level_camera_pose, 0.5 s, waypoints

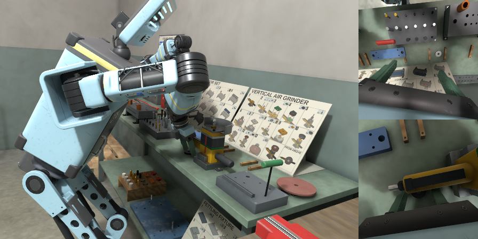R 69 392 1066, 33 93 17, 48 -1 -88, 54. L 19 152 1435, 2 100 1, -18 0 98, 106. Base. Camera 407, 2 24 97, 100 -7 0
R517598516533593517548499412054 L505538609502600501482500598106 B500500500

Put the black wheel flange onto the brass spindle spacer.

R517598517534593517548498412028
